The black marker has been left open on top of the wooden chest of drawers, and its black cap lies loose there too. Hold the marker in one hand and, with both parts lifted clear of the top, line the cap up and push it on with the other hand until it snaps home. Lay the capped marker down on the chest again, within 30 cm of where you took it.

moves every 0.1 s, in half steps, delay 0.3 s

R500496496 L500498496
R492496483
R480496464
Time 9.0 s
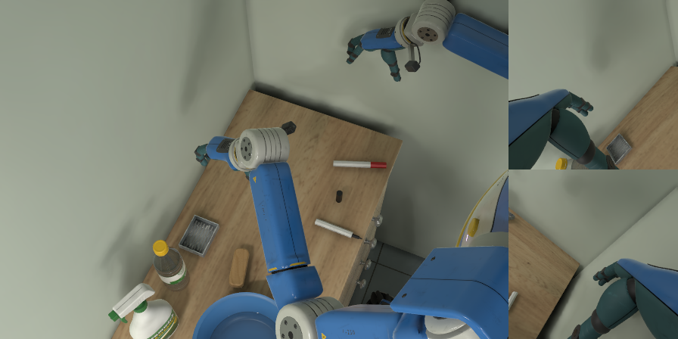C561 R547798484500600500414500552096t515488623i521606624m504606625e642762436 L466789414500600500586500448096t515512623i521394624m504394625e505758321

R465496438
R453496420 L500496496
R446496409
R444498405
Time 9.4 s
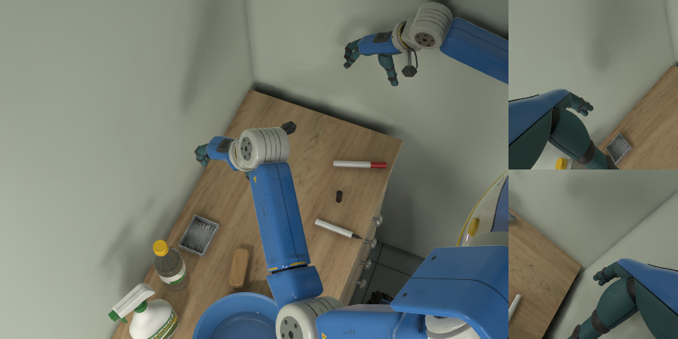C561 R543798477500600500414500552096t515488623i521606624m504606625e639764433 L466789414500600500586500448096t515512623i521394624m504394625e505758321

R444498405
R446496407
R454496422
R465496438
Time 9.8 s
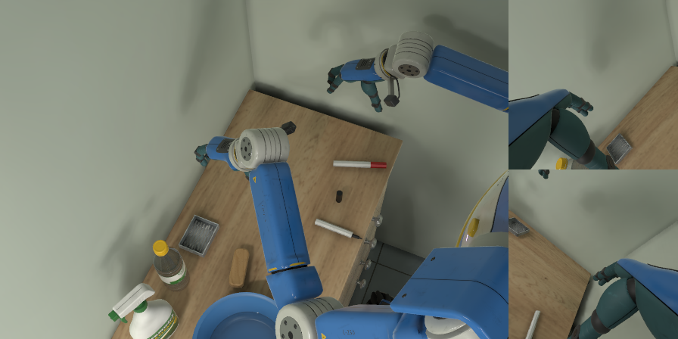C561 R532798458500600500414500552096t515488623i521606624m504606625e631770427 L466789414500600500586500448096t515512623i521394624m504394625e505758321

R480498462
R492498483
hold
hold
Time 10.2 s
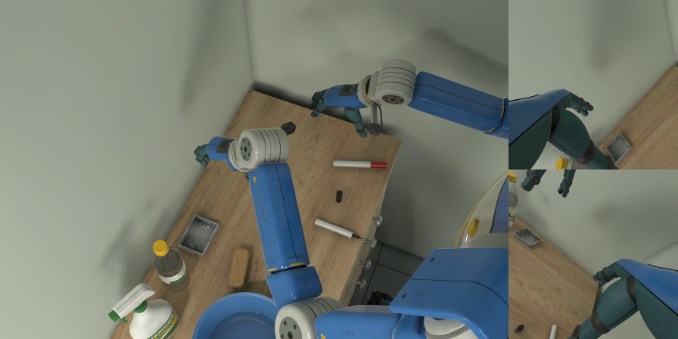C561 R524797445500600500414500552096t515488623i521606624m504606625e624773422 L466789414500600500586500448096t515512623i521394624m504394625e505758321

hold
hold
R502496496
hold
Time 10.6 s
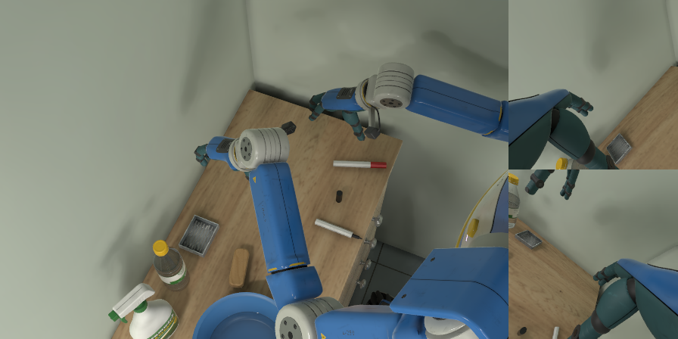C561 R524798445500600500414500552096t515488623i521606624m504606625e624773422 L466789414500600500586500448096t515512623i521394624m504394625e505758321

R502496496
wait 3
B497504494
B490513480
B481525462
B475535448
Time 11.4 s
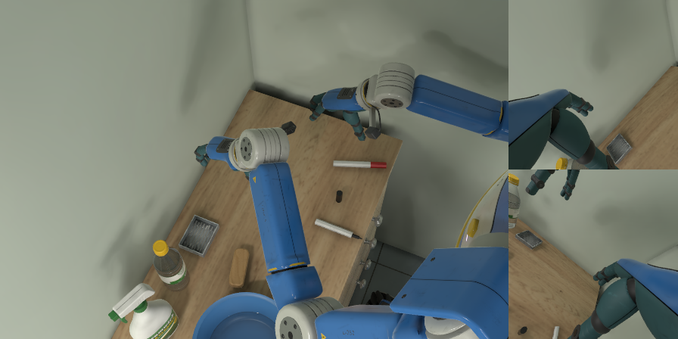C561 R524797445500600500414500552096t515488623i521606624m504606625e625773421 L466789414500600500585500448096t515512623i521394624m504394625e505758321

B472539442
B473537445
B478528456
B487517473
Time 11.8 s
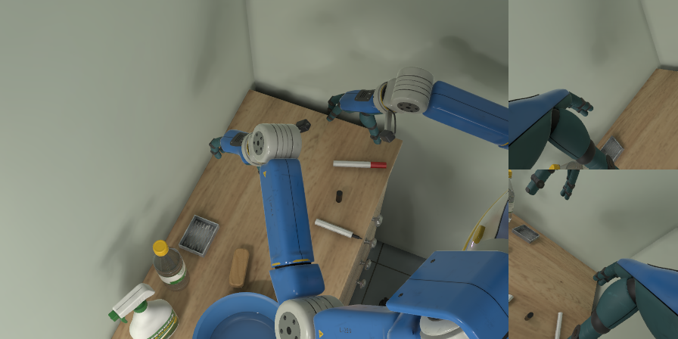C561 R538798441500600499421500562096t515488623i521606624m504606625e636773400 L477789418500600499579499438096t515512623i521394624m504394625e504758317

hold
hold
hold
hold
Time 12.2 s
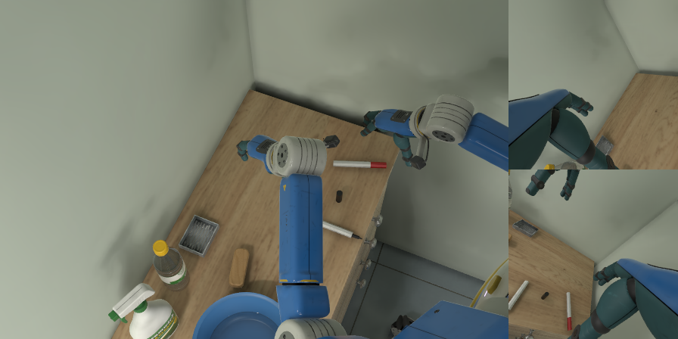C561 R550796429500600501428499570096t515488623i521606624m504606625e642773387 L486788413500600501572500430096t515512623i521394624m504394625e504758316

hold
hold
hold
hold
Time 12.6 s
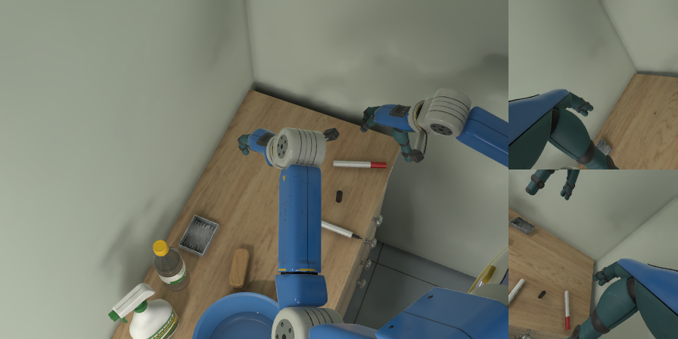C561 R551798434500600499428500570096t515488623i521606624m504606625e643773387 L487789418500600499571499430096t515512623i521394624m504394625e504758317

R496498500
hold
hold
hold
